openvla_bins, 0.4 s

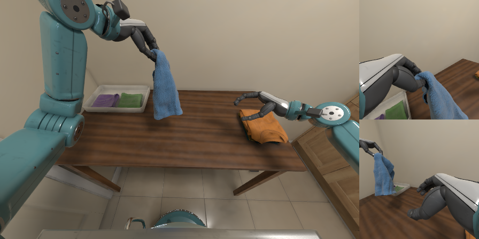R 236 -37 461, -83 37 41, -17 -88 44, 56, tips 15 11 124, 21 82 125, 4 83 125. L -84 -212 399, 46 46 76, -13 88 -45, 3, tips 16 -41 122, 21 -61 125, 4 -58 125. Base. Head 0 49. Camera 1353, 0 -66 -75

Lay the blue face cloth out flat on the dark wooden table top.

128 128 128 128 128 128 150 128 128 128 128 128 128 128 128 128 128 128 128 128 128 128 0 128 128 128 128 128 128 128 128 128 116 137 128 128 128
